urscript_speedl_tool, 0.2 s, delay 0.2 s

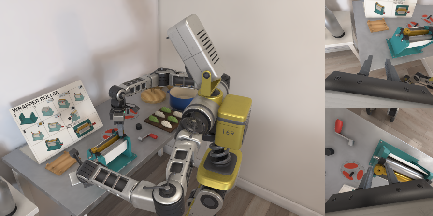R -207 785 1105, 0 100 1, 5 1 -100, 35. L -314 775 785, -36 71 61, 86 0 50, 36. Base. Camera 1794, 0 51 86, 100 1 0

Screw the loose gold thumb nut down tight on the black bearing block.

speedl(in_tool([0.000, 0.000, 0.000, 0.00, 0.00, 0.02]), a=5) # right
rq_move(200) # right
speedl(in_tool([0.000, 0.000, 0.000, 0.00, 0.00, 0.00]), a=5) # left
rq_move(170) # left
set_base([0.000, 0.000, 0.00])
